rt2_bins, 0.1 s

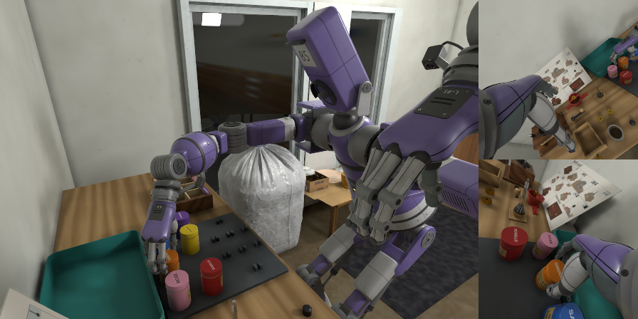R 677 64 74, 0 1 -100, 52 86 1, 55, tips 15 11 124, 24 82 125, 7 82 125, -10 40 66. L 436 441 359, 0 0 -100, -100 0 0, 96, tips 15 12 123, 21 -106 124, 4 -106 125, -13 -107 122. Base. Camera 700 628 528, -34 -87 -36, -93 37 -3

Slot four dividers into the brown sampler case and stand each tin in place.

0 128 128 128 128 128 128 129 128 129 128 128 127 128 128 127 128 128 128 128 128 128 128 128 128 128 0 128 128 128 128 128 128 128 128 128 128 128 128 128 128 128
